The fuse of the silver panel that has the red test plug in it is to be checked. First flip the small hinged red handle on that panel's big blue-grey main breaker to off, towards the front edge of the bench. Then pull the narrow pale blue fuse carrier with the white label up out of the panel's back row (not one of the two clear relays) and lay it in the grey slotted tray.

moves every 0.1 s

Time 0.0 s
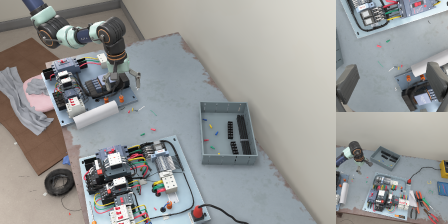C549 R461714468509599491400509498096e395684513

hold
B503504495
B510514484
B518525472
B520528469
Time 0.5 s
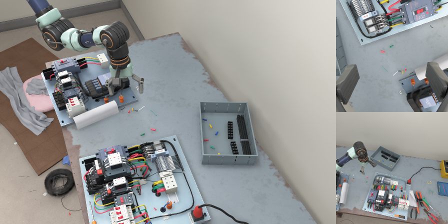C549 R465714460509599490400509503096e401684509

B515521476
hold
hold
hold
hold
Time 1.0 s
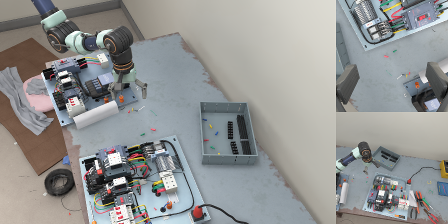C549 R467714456509599490401509506096e406684505

hold
hold
R492502496492495499464
R483504492482489499460
R474507490474483500460
R472507487469481501460
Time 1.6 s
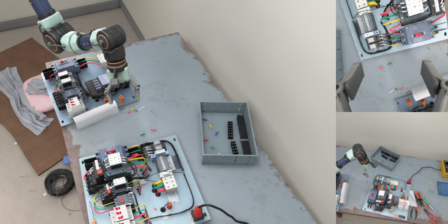C549 R461715453512595470401510489078e397691513

R474506489473484503460
R482504493480489503460
R492501496489494501460
R496501499495498500465
R500500499499500500500
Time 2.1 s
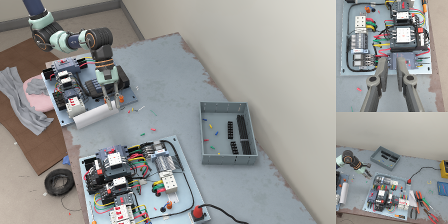C549 R453717450517582445405500470006e384696523

hold
hold
R500501500
R500504500e500504500
R500510500e500510500
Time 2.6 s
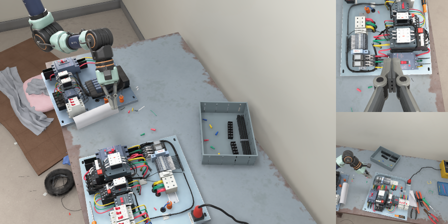C549 R453718450517582446404500471000e385697523

R499516500e500516500
R500522500e500520500
R500526500e499521501
R500525500e499521501
R500521500e500521500
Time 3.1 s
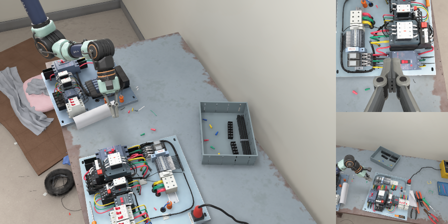C549 R453729450517582446404500471000e384707523

R500519500e501521500
R500520500e501521500
R500522500e500521500
R500522500e500521500
R500519500e501520500
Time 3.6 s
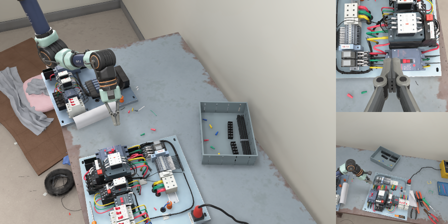C549 R453741450517582446404500471000e384718523

R500520500e500520500
R500520500e500520500
R500520500e500520500
R500516500e501520499
R500510500e502517499
